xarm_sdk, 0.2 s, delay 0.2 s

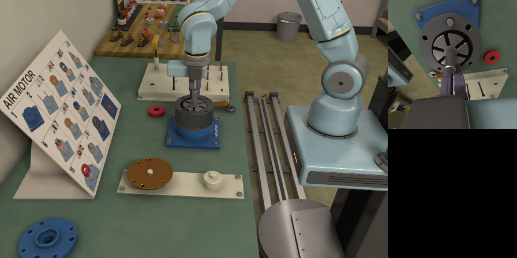R 490 94 104, 0 0 -100, 100 2 0, 4. Base. Camera 447 932 574, 4 -81 -58, -100 -7 2
arm.set_servo_cartesian([490.0, 94.4, 104.0, -179.9, 0.0, 91.1])
arm.set_gripper_position(43)
base.move(0.0, 0.0, 0.0)

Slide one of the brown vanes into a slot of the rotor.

arm.set_servo_cartesian([489.2, 95.1, 89.3, -180.0, 0.0, 91.2])
arm.set_gripper_position(0)
base.move(0.0, -0.2, 0.0)
